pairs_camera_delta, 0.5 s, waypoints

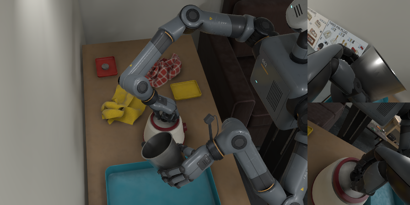R 45 57 1360, -2 64 77, 100 6 -3, 26, tips 17 24 123, 25 68 125, 6 65 124, -14 43 56. L 45 187 1055, -72 14 68, 41 -70 58, 90, tips 16 24 117, 27 -83 125, 6 -82 126, -16 -83 122. Camera 1241, 1 -64 -77

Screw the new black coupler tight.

R: position x=-1 y=+0 z=+2 rotation rx=-1.2 ry=+38.4 rz=+47.3 grip=-15 thumb thumb_x=+3 thumb_y=+23 thumb_z=-7 index index_x=-1 index_y=-14 index_z=-4 middle middle_x=+0 middle_y=-10 middle_z=-3 ring ring_x=+0 ring_y=-1 ring_z=+1 | L: position x=+0 y=-1 z=-1 rotation rx=+0.1 ry=-0.1 rz=+0.0 grip=-15 thumb thumb_x=+0 thumb_y=-23 thumb_z=+8 index index_x=-2 index_y=+26 index_z=-5 middle middle_x=+0 middle_y=+16 middle_z=-4 ring ring_x=-1 ring_y=+6 ring_z=-1
